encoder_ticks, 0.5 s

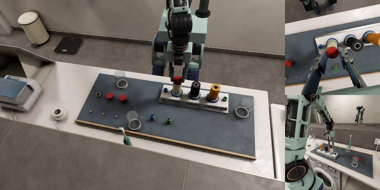R joints 22 17 33 109 -11 56 14, 463 45 175, 1 0 -100, -2 100 0, 36. Torso joints 418. Base. Camera 1085 81 914, -55 -19 -81, -20 97 -9
2300,2243,2420,3291,1926,2689,2209,36,418,0,0,2048

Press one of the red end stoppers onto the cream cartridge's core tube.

2314,2257,2439,3300,1907,2673,2225,26,419,0,0,2048
